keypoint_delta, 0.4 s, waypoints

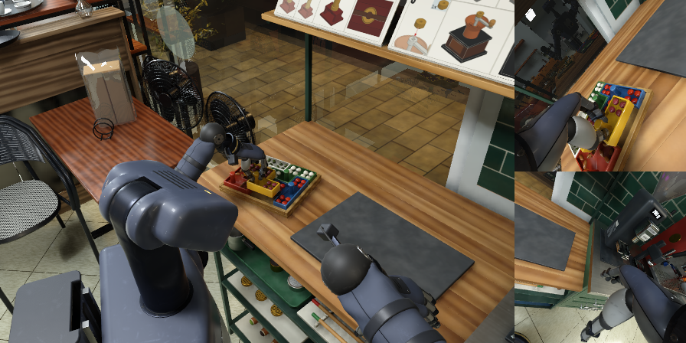R 188 671 438, 0 100 0, 95 0 31, 96, tips 15 -12 123, 21 106 124, 4 106 125, -13 107 122, -28 104 102. L -60 826 1069, 4 100 9, -92 7 -39, 7, tips 16 -35 124, 24 -58 126, 7 -58 126, -10 -43 56, -22 -42 51. Base. Camera 1761, -4 60 80, 100 7 0

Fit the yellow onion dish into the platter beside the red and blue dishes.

R500500499 L499503500506499505493500499t500484495i498509497m499510495r500500500l501501501 B500500500
